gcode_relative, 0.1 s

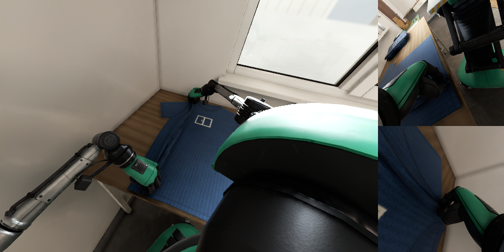R 560 -671 796, 21 -36 -91, 91 42 5, 2, tips 16 44 121, 19 61 125, 3 60 125, -13 55 122, -27 56 109. L 309 -124 796, -1 0 -100, 90 43 -1, 1, tips 17 -44 121, 22 -60 125, 4 -60 125, -13 -57 122, -27 -57 109. Base. Head -48 38. Camera 121 -62 1277, 43 -59 -69, -73 -67 11

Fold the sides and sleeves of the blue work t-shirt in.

T1 G91 G1 X0.3 Y0.3 Z3.5 A-0.1 B-0.1 C0.0 S0.0
T2 G91 G1 X0.3 Y-0.3 Z3.7 A0.0 B0.0 C0.0 S0.0
